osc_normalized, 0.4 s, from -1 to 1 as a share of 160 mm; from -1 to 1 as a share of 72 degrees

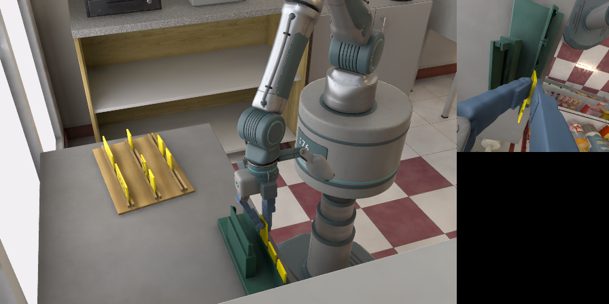R 509 267 104, 2 14 -99, -98 21 1, 3. Camera 952 897 862, -39 -71 -58, -87 49 -1

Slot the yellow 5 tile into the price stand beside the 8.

[0.000, -0.016, -0.024, -0.004, 0.003, 0.000, 1.00]
